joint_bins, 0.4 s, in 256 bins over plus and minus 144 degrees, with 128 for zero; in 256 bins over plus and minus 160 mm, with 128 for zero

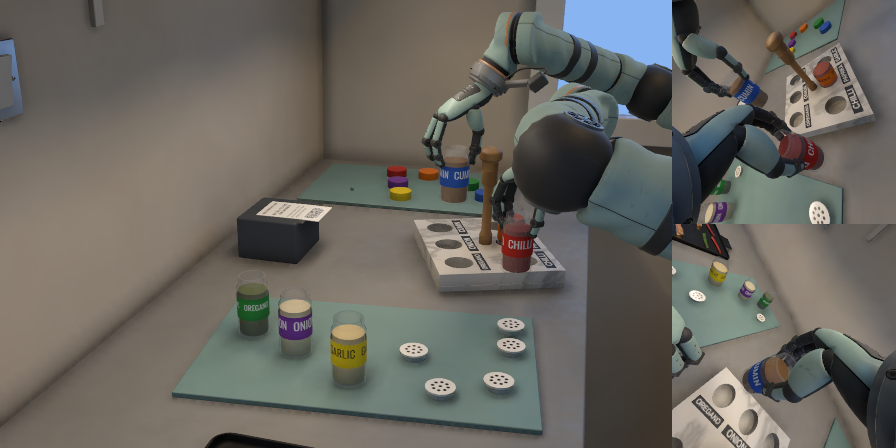R joints 103 59 -57 87 115 -88 42, 614 -120 206, 0 0 -100, 80 61 0, 37, tips 14 13 105, 20 63 105, 5 63 106. L joints 120 42 -80 107 98 -80 91, 494 -60 136, 0 0 -100, -87 50 0, 37, tips 12 -15 104, 20 -64 105, 6 -65 105. Torso joints 157. Base. Camera 269 1009 530, 41 -84 -35, -90 -43 -1

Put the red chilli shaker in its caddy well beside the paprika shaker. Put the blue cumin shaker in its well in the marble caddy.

128 128 128 128 128 128 128 70 127 128 127 128 128 128 128 128 128 128 128 128 128 128 128 128 69 128 128 128 128 128 128 128 128 128 128 140 51 134
